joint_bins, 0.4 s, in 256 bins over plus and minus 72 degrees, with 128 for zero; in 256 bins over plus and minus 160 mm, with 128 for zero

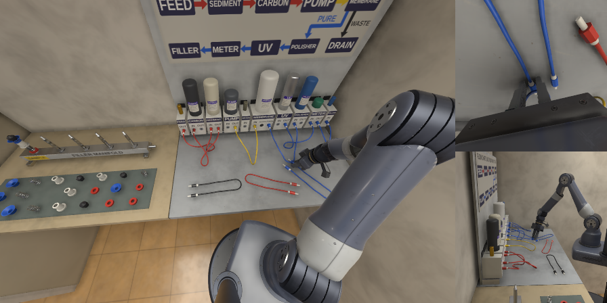R joints 7 43 98 35 37 -97, 511 20 15, 16 33 -93, -89 46 1, 22. Torso joints 503. Base. Head 23 54. Camera 8 182 678, 54 23 -81, 39 -92 0

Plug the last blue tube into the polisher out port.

127 129 127 128 128 129 0 128 128 128 128 128 128
